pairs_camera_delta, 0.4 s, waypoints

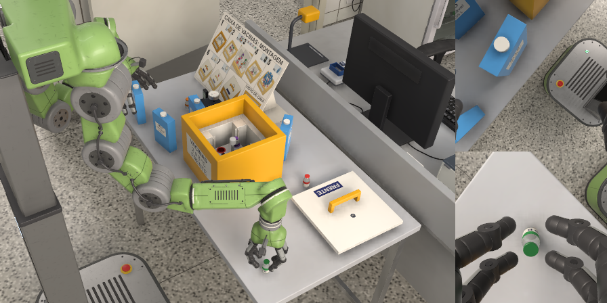R 106 307 1550, -4 78 62, -97 -19 18, 25, tips 18 -20 146, 18 21 146, -18 21 147, -18 -21 147. L -291 -178 1835, 36 78 52, -35 63 -69, 126, tips 18 74 147, 18 -74 147, -18 -74 147, -18 74 147. Base. Camera 1355, 1 -73 -68

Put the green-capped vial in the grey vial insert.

R: position x=+1 y=+16 z=+15 rotation rx=-0.5 ry=-0.4 rz=-0.3 grip=-1 thumb thumb_x=+0 thumb_y=+0 thumb_z=+0 index index_x=+0 index_y=+0 index_z=+0 middle middle_x=+0 middle_y=+0 middle_z=+0 ring ring_x=+0 ring_y=-1 ring_z=+1 | L: position x=+0 y=+0 z=+0 rotation rx=+0.0 ry=+0.1 rz=-0.1 | base forward=+0 left=+0 turn_left=+0.0
